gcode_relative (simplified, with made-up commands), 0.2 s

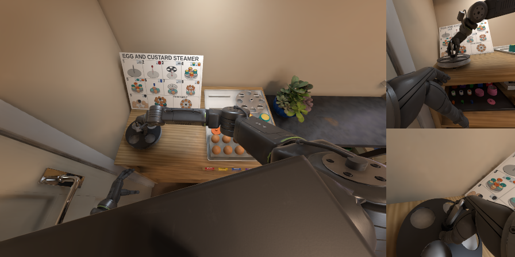R 497 154 55, -14 32 -94, 90 44 1, 38, tips 12 14 104, 20 64 105, 5 64 105, -8 33 56, -18 33 50. L 265 218 8, 27 -57 -78, -96 -9 -27, 81, tips 13 10 103, 18 -89 104, 3 -90 105, -11 -90 102, -24 -88 86. Base. Head -15 60. Camera 116 -16 632, 48 -13 -87, -26 -97 0

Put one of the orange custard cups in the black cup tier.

T1 G91 G1 X-2.5 Y-21.3 Z14.7 A-0.7 B-0.3 C0.0 S51.2
T1 M100 (thumb) -0.1 -8.7 0.0
T1 M100 (index) 0.0 8.8 0.0
T1 M100 (middle) 1.0 9.3 0.0
